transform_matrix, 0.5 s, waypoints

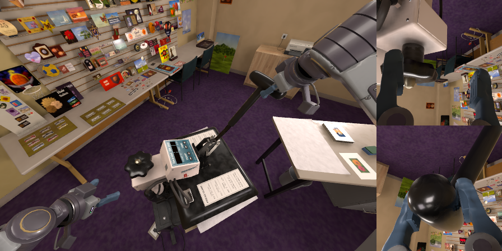R 459 -390 1563, 50 -20 -84, 1 97 -23, 35. L 421 189 1348, 49 -35 -80, 69 71 12, 72. Base. Head -20 50. Camera 233 -28 1791, 61 -22 -76, -34 -94 0
right matrix: -0.864 0.008 0.504 0.459 -0.107 0.974 -0.199 -0.390 -0.492 -0.225 -0.841 1.563; gripper: 0.035
left matrix: -0.528 0.693 0.491 0.421 0.611 0.712 -0.346 0.189 -0.589 0.118 -0.799 1.348; gripper: 0.072
base: 0.000 0.000 0.000
head: -0.348 0.872

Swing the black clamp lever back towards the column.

right matrix: -0.863 -0.003 0.505 0.457 -0.147 0.958 -0.245 -0.249 -0.483 -0.286 -0.828 1.606; gripper: 0.000
left matrix: -0.528 0.693 0.491 0.420 0.613 0.711 -0.344 0.192 -0.587 0.119 -0.801 1.349
head: -0.347 0.871
